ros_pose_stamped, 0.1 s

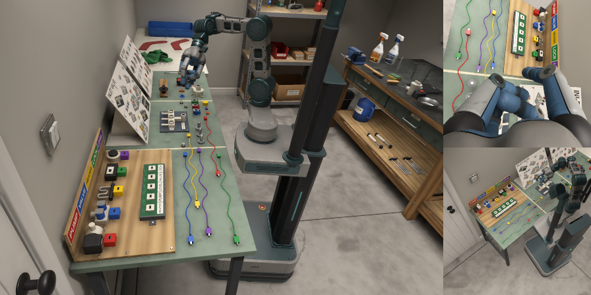R 413 -48 320, 24 64 -73, 93 -37 -3, 0, tips 0 15 134, 26 0 160, 0 -22 98, -26 0 160. Base. Camera 292 1101 834, -4 -80 -59, -100 -1 8
pose: {position: {x: 0.4134, y: -0.0475, z: 0.3200}, orientation: {x: -0.774, y: -0.516, z: -0.297, w: 0.215}}
gripper: {position: 0.0000}
thumb: {thumb_x: 0.0000, thumb_y: 0.0148, thumb_z: 0.1338}
index: {index_x: 0.0257, index_y: 0.0000, index_z: 0.1604}
middle: {middle_x: 0.0000, middle_y: -0.0219, middle_z: 0.0981}
ring: {ring_x: -0.0257, ring_y: 0.0000, ring_z: 0.1604}
base: {forward: 0.0000, left: 0.0000, turn_left: 0.000}

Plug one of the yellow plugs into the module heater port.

pose: {position: {x: 0.4137, y: -0.0472, z: 0.3200}, orientation: {x: -0.774, y: -0.517, z: -0.296, w: 0.216}}
gripper: {position: 0.0001}
thumb: {thumb_x: 0.0000, thumb_y: 0.0279, thumb_z: 0.1215}
index: {index_x: 0.0208, index_y: 0.0000, index_z: 0.1582}
middle: {middle_x: 0.0000, middle_y: -0.0235, middle_z: 0.0986}
ring: {ring_x: -0.0208, ring_y: 0.0000, ring_z: 0.1582}
